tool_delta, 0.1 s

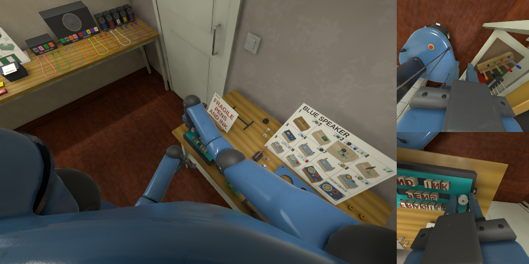R -29 756 464, 0 100 0, -85 0 52, 29. L -108 889 282, 0 100 0, 51 0 86, 20. Base. Camera 1585, 0 86 51, 100 0 0

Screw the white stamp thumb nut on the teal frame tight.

R500500499500500442488 B500500500
